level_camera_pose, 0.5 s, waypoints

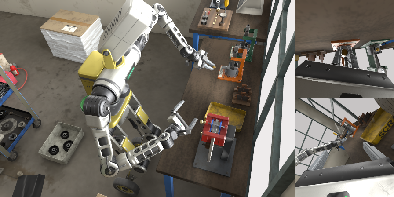R 103 1061 784, 58 6 81, 54 72 -44, 110. L 293 1149 1192, 77 63 -6, 34 -33 88, 20. Base. Camera 1989, -8 76 64, 100 10 0
R526765446558506581554572456110 L573787548577563494534467588020 B500500500

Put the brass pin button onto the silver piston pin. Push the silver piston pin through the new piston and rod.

R526765446558506582554572457110 L581789551573568493534472590000
